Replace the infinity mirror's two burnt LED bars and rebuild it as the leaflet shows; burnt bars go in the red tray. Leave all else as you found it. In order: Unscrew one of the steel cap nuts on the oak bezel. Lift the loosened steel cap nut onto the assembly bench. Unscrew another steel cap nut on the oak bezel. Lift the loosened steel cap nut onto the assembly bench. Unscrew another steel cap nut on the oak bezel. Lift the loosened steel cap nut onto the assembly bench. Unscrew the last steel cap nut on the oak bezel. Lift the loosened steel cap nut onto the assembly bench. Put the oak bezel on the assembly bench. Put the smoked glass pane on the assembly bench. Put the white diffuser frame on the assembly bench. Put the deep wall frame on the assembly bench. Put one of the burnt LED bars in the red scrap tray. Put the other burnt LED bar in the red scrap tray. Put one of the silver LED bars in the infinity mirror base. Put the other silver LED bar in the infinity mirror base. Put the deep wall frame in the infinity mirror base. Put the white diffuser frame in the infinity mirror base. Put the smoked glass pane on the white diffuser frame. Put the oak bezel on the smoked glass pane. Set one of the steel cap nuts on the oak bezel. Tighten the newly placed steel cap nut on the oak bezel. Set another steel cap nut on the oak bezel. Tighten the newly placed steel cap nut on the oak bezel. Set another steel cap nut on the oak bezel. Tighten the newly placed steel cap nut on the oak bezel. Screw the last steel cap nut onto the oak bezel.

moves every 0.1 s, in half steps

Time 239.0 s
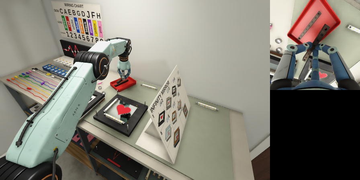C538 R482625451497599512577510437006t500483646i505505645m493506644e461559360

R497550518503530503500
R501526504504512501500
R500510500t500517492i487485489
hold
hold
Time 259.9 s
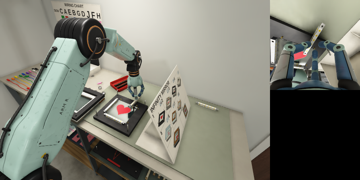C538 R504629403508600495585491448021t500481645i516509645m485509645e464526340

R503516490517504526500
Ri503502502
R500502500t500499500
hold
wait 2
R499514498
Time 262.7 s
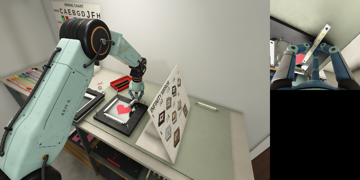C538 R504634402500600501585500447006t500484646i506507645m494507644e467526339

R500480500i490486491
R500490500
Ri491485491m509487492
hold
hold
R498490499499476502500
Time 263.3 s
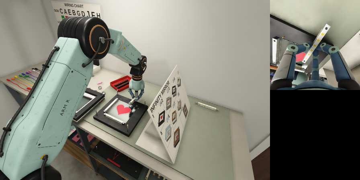C538 R504632402500600500586500448006t500484646i506506645m494506644e467525338

R494482500499450504500t500518491i492484491m508487493
R485482500499428504500
R479488502500412506500
R475492501500406506500t500518491i485489489m514490490
R473494500502404507500
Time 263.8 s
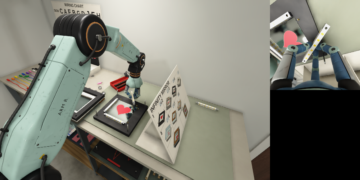C538 R499628402496600499598504521006t500484647i506506645m494506644e465523337

R471496500502404507500
R471500500504402507500
R477508501504406507500
R483516501504416507500
R491528502503448505500
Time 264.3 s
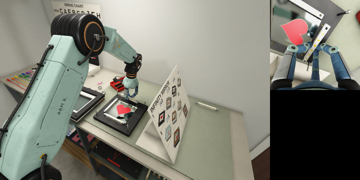C538 R493630402491600498550506587006t500484647i506506645m494506644e464523338

R498532499501482502500
R498522499
hold
R500500500
hold
hold
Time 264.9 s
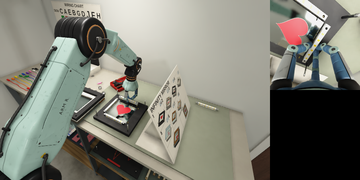C538 R492634402491600498547506588006t500484647i506506645m494506644e464525339

R502502501498500499500
R504504499
hold
hold
hold
R498506499498502501500
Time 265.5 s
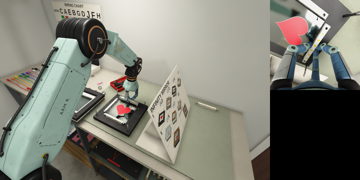C538 R493635402491600497547507588006t500484647i506506645m494506644e465526340

R498510501
R499510502
R500510500499500502500
hold
hold
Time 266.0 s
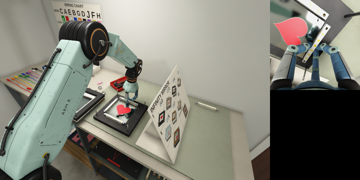C538 R493637402490599496547509588006t500484647i506507645m494506644e466528341

hold
R500506500
R500510500
hold
R500506500
hold
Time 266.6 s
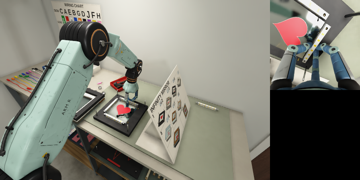C538 R493638402490599495547509588006t500484646i506507645m494507644e466528341

hold
R500506500500502500500t500509496i493494495m507494495
Rt500499500i499500500m501500500
Rt500498500i502501500m498501500
Rt500496500i503501500m496501500
Rt500489500i512505500m488505500
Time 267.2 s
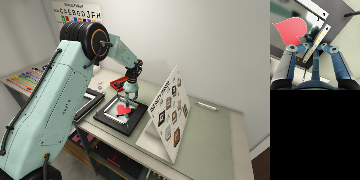C538 R493638402490599495548509587011t500483646i507509645m492509645e466528341

Rt500484501i518507501m482507501
Rt500484501i516506501m485506502
Rt500488501i508502501m490503502
R500496500m492502503
R500480500t500504499i496497499m499499501
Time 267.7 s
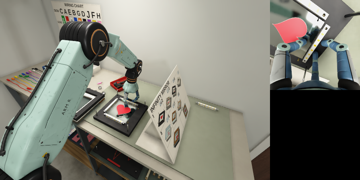C538 R493638402490599496548509587044t500464647i524514646m478513645e466528341

R502458501t500513497i488493496m510494497
R502434501t500519494i482489491m519489491
R500418500t500498501i504502501m496502501
R500408500t500495503i510506504m490506504
R500402500
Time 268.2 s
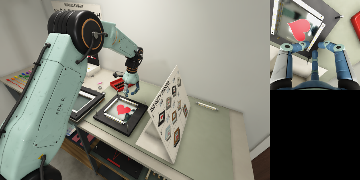C538 R493619402490599496548509587031t500472645i519511644m481511645e463521335

R502400501
R500398500i502501501
R500400500498502499500
R500400500
R502400501
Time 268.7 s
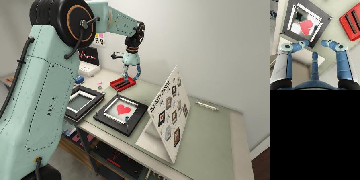C538 R493592402490599496549509587040t500471647i524514647m476514647e460514329

R501400502
R499406502
R500414500500500500500
R500434500
R500458500
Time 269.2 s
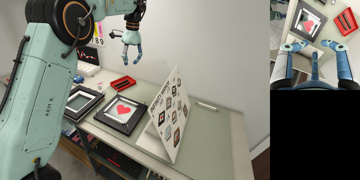C538 R493567402490599496548508587040t500471647i524514647m476514647e460513328

R500480500
hold
hold
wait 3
R501502502
hold
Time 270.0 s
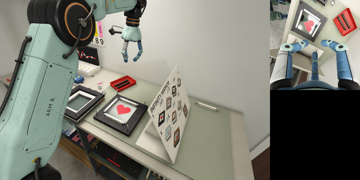C538 R493565402490599496548509587040t500471647i524514647m476514647e461514328

hold
hold
B499499500
B496494500
B492486500
B488478500
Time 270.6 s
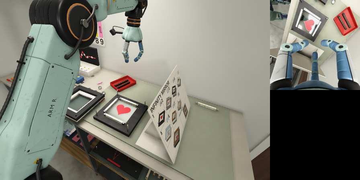C538 R495565401490599496548509587040t500471647i524514647m476514647e463514327

B484472500
B483471500
B484472500
B486477500
B490484500
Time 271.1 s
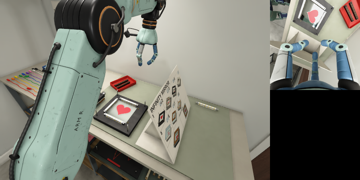C538 R511565393490599496548509587040t500471647i524514647m476514647e478514319

R496500501 B495492500
hold
B501500500
B500499500
B498497500
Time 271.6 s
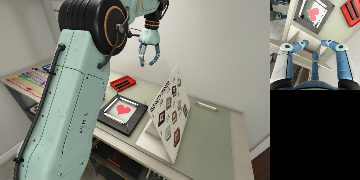C538 R513565392490599496548509587040t500471647i524514647m476514647e481514318

B498496500
B498496500
B497495500
B496494500
B496494500
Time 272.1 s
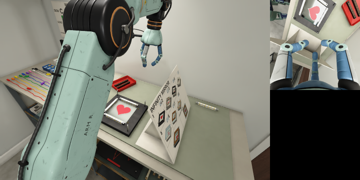C538 R515565391490599496548509587040t500471647i524514647m476514647e483514317

B496493500
B496493500
B496492500
B495492500
B495491500
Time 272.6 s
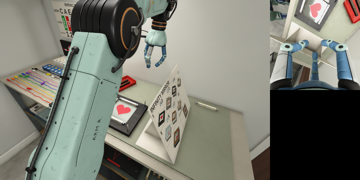C538 R520565389490599496548509587040t500471647i524514647m476514647e488514315

B495491500
B495491500
B495491500
B495491500
B494491500
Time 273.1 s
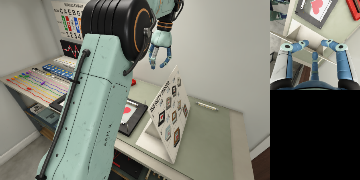C538 R525565386490599496548509587040t500471647i524514647m476514647e493514312

B494491500
B495491500
B495491500
B495491500
B495492500
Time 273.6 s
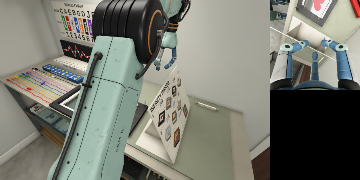C538 R530565383490599496548509587040t500471647i524514647m476514647e498514310

B496492500
B496493500
B496493500
B496494500
B496494500
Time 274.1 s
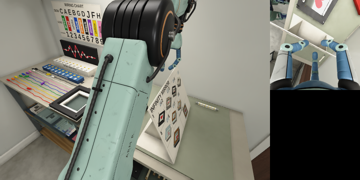C538 R534565381490599496548509587040t500471647i524514647m476514647e502514308

B497495500
B498496500
B498496500
B498497500
B499498500
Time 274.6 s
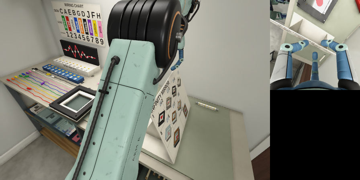C538 R536565380490599496548509587040t500471647i524514647m476514647e504514306

hold
hold
hold
hold
hold
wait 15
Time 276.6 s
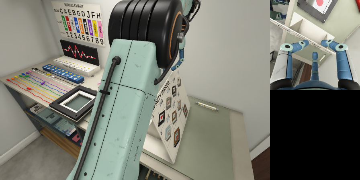C538 R537565380490599496548509587040t500471647i524514647m476514647e504514306

B498497500
B493491500
B487482499
B482476498
B479473498
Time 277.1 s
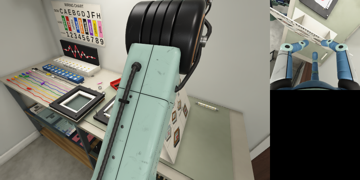C538 R546565374490599496549509587040t500471647i524514647m476514647e511514302

B480473499
B483477499
B489485499
hold
hold
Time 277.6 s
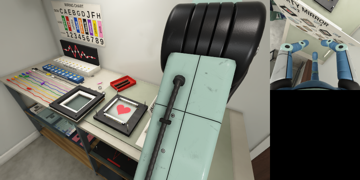C538 R555565368490599496549509587040t500471647i524514647m476514647e522514295

hold
hold
hold
hold
hold
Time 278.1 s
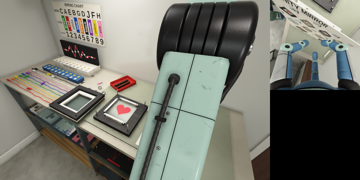C538 R554565369490599496549509587040t500471647i524514647m476514647e522514295

R514514508501500498500t500505500i495497500m504498500
R531528513502500499500
R550546523505500497500t500505500m504497500
R562560531508500494500t500502499i497498499m503498499
R568570532511500491500t500507497i491495496m509495496
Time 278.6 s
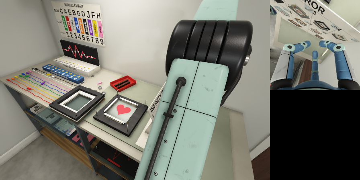C538 R566576374493600500549504587028t500477646i519511646m481511646e527519299

R571570534514500489500t500503499i496498498m504498498
R573570534515500490500t500507498i491495496m508495496
R573570534515500490500t500510496i488493494m512493494
R575570535514500487500t500497502i505503503m495503503
R573570536514500487500
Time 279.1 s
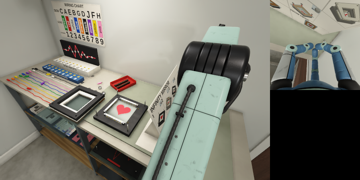C538 R586595384503599512549488587012t500484644i511507644m488507644e536529304

R573572536516500488500m490506505
R575572537516500488500
R573570534516500488500
R573572534516500488500
R573572536515500490500
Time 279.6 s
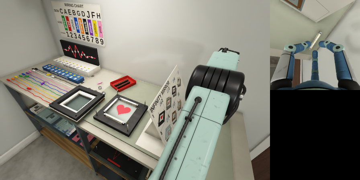C538 R606615394512596525547472584026t500479647i518511647m481511647e546544309

R573572536515500490500
R569574533514500489500
R560572530512500489500
R540562520511500493500
R518550509507500496500
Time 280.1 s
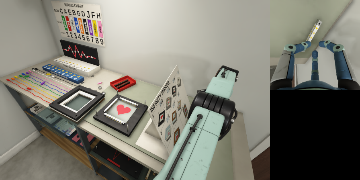C538 R621633401518592534545461581026t500479647i518511647m481511647e555568313

R507528504
hold
hold
hold
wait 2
R498500501
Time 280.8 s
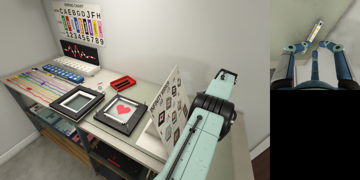C538 R622635402519592535545460580026t500479647i518511647m481511647e556569313

hold
R500498500
hold
hold
R500514500
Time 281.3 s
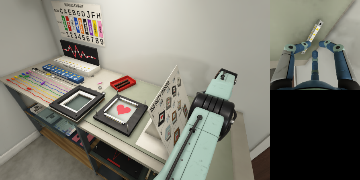C538 R622635402519592535544460580026t500479647i518511647m481511647e555569313

R500528500
R500536500
R501534498
R500520500
hold
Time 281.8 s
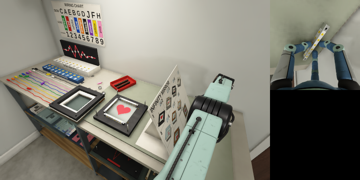C538 R622642402519592535545460580026t500480646i518511647m481511647e556572313

hold
R499502498t500498501
R496502493
R491502483t500497501
R485502473t500496501
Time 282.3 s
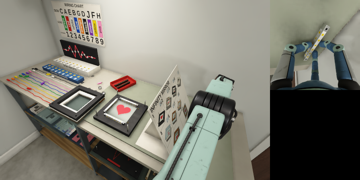C538 R620642399519592535544460580025t500481646i518511647m481511647e555566313

R482502468t500495502
R481502465
R480502463t500495502
R480502463t500494502
R479502465
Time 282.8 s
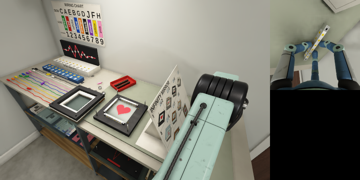C538 R615642389520591535545460580025t500480646i518511647m481511647e551550309

R481502465t500493502
R479502465
R479502465
R481504467t500493503
R482504470
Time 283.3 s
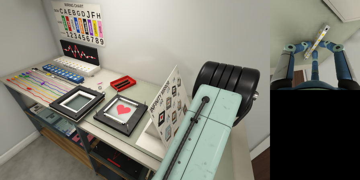C538 R610642380520591535545460580026t500479646i518511647m481511647e548540305

R489504482
R495504494
hold
hold
R501488502t500492502i501500500
R501474504497498503500
